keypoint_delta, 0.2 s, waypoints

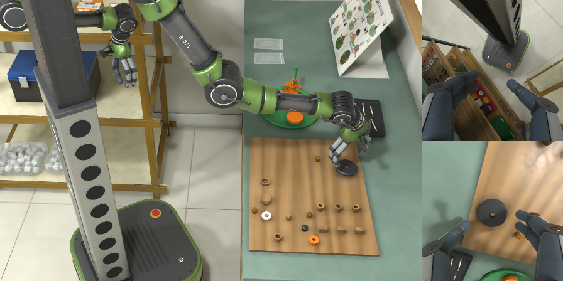R 421 1199 1175, 0 100 0, -93 0 -37, 79, tips 0 -49 146, 12 47 146, -12 47 147. L -313 1157 1515, 9 92 -39, -63 36 69, 49, tips 0 34 146, 12 -32 146, -12 -33 147. Base. Camera 2118, -1 69 72, 100 1 0

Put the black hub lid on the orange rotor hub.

R501511501504500502495500498t500500500i500500500m500500500 L500500500497502503502498497t500500500i500500500m500499500 B500500500
